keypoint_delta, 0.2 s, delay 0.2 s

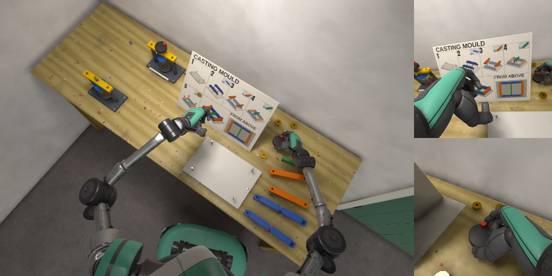R 341 1267 420, -44 87 23, 46 1 89, 34, tips 15 13 124, 15 79 126, 6 43 72, -10 40 64, -21 39 58. L 5 1050 412, 44 89 -8, -27 5 -96, 19, tips 17 -23 106, 17 -70 108, 6 -43 74, -10 -40 66, -21 -39 59. Base. Camera 1282, 0 95 33, 100 0 0

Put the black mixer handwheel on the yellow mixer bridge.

R500473498507501514493501486t501516498i501485498m500500496r500500496l501500497 L500500500499500496501500504t500501500i500500500m500500500r500500499l500500500
